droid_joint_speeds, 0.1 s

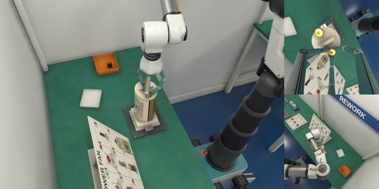R joints 92 44 -106 123 83 -77 -40, 480 -132 250, 0 0 -100, -50 87 0, 18, tips 0 -15 199, 14 8 199, -14 8 199. Torso joints 536. Base. Camera 701 428 979, -20 -60 -78, -96 29 3

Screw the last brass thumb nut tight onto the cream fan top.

[0.02, 0.00, -0.03, 0.01, 0.00, 0.03, 1.95, 0.98, 0.000, 0.000, 0.000, -0.008, 0.020, 0.001, -0.014, -0.008, 0.001, -0.006, 0.000, 0.000, 0.00]
